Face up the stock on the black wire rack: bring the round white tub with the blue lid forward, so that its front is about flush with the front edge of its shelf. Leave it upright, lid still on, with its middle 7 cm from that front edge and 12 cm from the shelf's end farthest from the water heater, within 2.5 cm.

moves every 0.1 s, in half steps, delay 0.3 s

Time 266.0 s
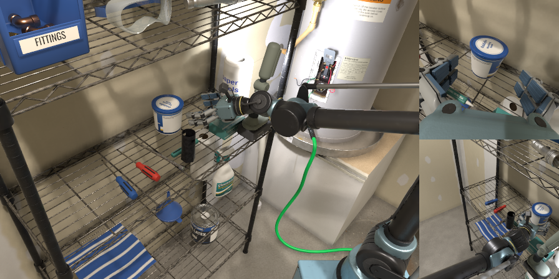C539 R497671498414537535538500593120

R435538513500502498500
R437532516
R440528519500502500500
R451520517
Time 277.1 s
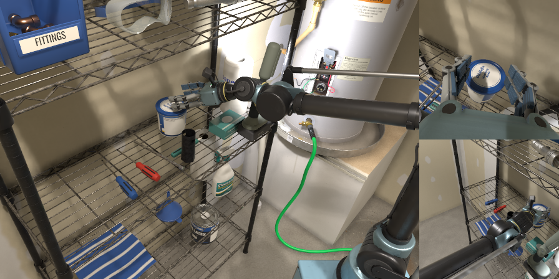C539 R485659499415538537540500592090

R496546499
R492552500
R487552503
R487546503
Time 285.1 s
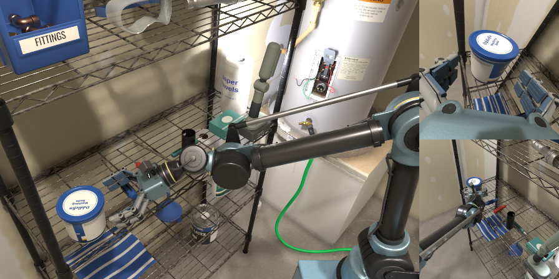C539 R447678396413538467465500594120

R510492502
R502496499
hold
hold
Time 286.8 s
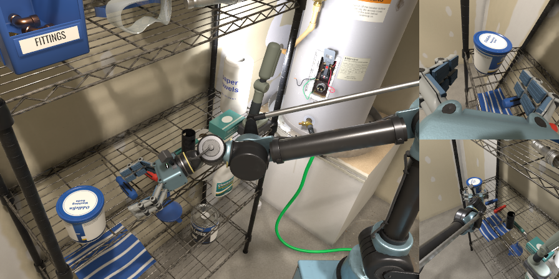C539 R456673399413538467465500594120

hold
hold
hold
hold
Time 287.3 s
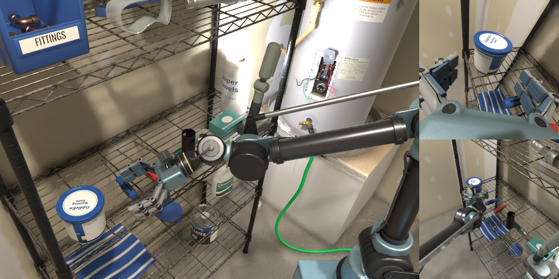C539 R456674399413538467465500594120

done
